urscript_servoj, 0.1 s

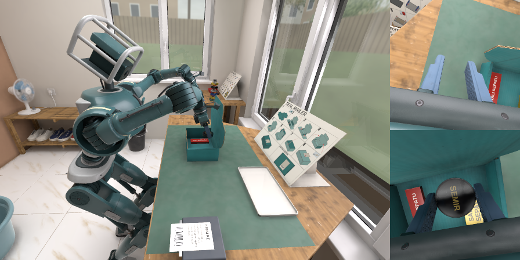R joints 118 11 -110 96 -84 72 -95, 482 5 904, 35 -3 -94, -5 -100 2, 56. L joints 117 66 -94 116 -97 81 -131, 490 287 1004, 56 -1 -83, -2 -100 0, 32. Torso joints 259. Base. Camera 292 -807 1329, 13 89 -44, 99 -13 3
servoj([2.0591, 0.1861, -1.9273, 1.6778, -1.4739, 1.2601, -1.6530]) # right
rq_move(126) # right
servoj([2.0505, 1.1547, -1.6487, 2.0214, -1.6912, 1.4178, -2.2786]) # left
rq_move(180) # left
set_torso([0.259])
set_base([0.000, 0.000, 0.0000])

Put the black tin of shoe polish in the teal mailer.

servoj([1.9683, 0.0606, -1.9583, 1.5777, -1.5352, 1.2116, -1.6019]) # right
rq_move(135) # right
